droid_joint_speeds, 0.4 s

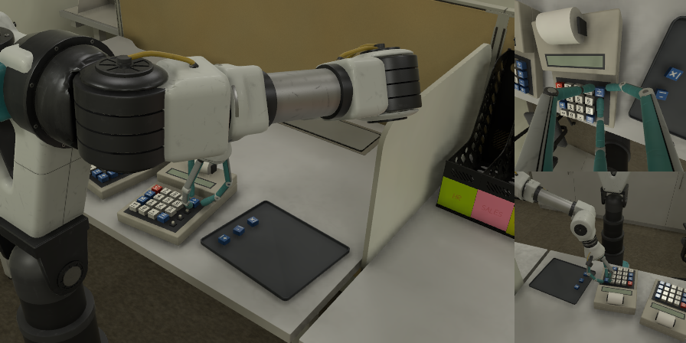R joints 86 26 -115 119 71 -51 -149, 424 79 50, -4 31 -95, -39 -88 -27, 26, tips 0 -19 199, 17 10 200, -17 10 200. Torso joints 378. Camera -344 -670 821, 67 50 -55, 61 -79 1

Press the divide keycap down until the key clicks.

[0.16, -0.31, -0.01, -0.05, 0.15, -0.38, 0.20, 0.86, 0.000, 0.003, 0.000, -0.004, -0.002, 0.000, 0.004, -0.002, 0.000, 0.000]
